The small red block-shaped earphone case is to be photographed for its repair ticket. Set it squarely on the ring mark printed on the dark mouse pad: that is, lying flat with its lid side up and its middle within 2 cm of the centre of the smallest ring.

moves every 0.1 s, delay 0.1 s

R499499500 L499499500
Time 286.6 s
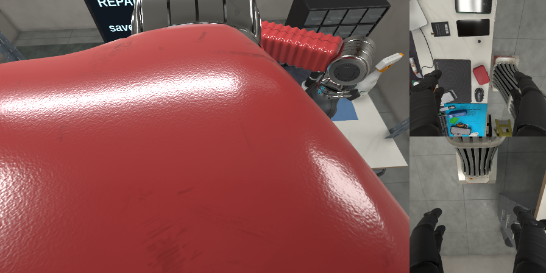C562 R579650240500600500492500600126t518426647i518574647m482574647r482426647e577590159 L573635334500600500508500400126t518574647i518426647m482426647r482574647e500582370

L497502499500499500500t500496500i500504500m500504500r500496500
L495507498500498500500t500493500i500508500m500508500r500492500
L490515496500497500500t500490500i500510500m500510500r500490500
L485523495500495500500t500490500i500510500m500510500r500490500
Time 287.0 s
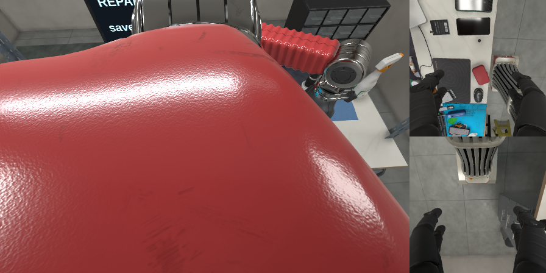C562 R579650240500600500492500600126t518426647i518574647m482574647r482426647e576590159 L572638333500600500510500400120t518568647i518432647m482432647r482568647e499583370

L482530494500492500500t500491500i500510500m500510500r500490500
L479536493500489500500t500493500i500504500m500504500r500496500
L478539492500488500500i500504500m500504500r500496500
L477542492500486500500t500501501i500508501m500508501r500492501
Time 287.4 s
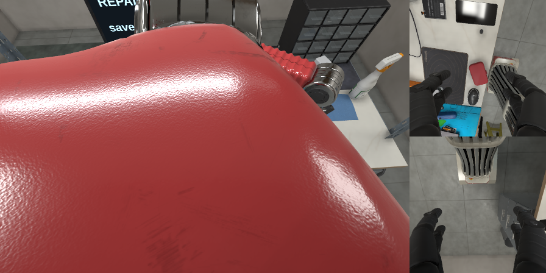C562 R579650240500600500492500600126t518426647i518574647m482574647r482426647e577590159 L564652330500600500523500403099t518557647i518442647m482442647r482558647e492586367

L478542493500486499500t500488502i500527500m500527500r500473500
L480541493500487499500t500501500i500500499m500500499r500500499
L483541493501489500500t500500499i500497499m500497499r500503499
L486538495501491500500t500505498i500487499m500487499r500514499e490514484
